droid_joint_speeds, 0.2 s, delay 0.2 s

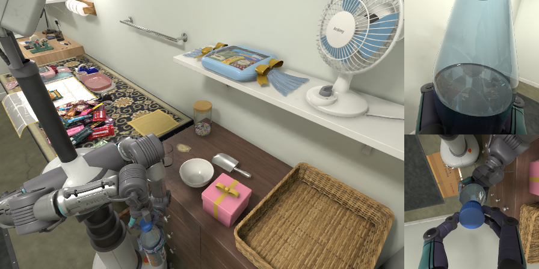R joints 127 -10 77 53 -49 -98 -21, 325 69 241, 0 0 -100, 13 99 0, 25, tips 0 -19 96, 8 18 96, -8 17 97. L joints 131 -6 1 136 138 -95 -91, 340 53 144, 69 -73 0, -73 -69 0, 30, tips 0 22 94, 8 -20 95, -8 -20 95. Torso joints 228. Camera 665 -44 807, -56 54 -63, 69 72 0

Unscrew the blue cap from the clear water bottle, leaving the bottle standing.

[-0.08, 0.01, 0.17, -0.02, -0.15, -0.09, -2.04, 0.88, 0.000, 0.000, 0.000, 0.000, 0.000, 0.000, 0.000, 0.000, 0.000, 0.00, 0.00, 0.00, 0.00, 0.00, 0.00, 0.00, 0.81, 0.000, 0.000, 0.000, 0.000, 0.000, 0.000, 0.000, 0.000, 0.000, 0.000]
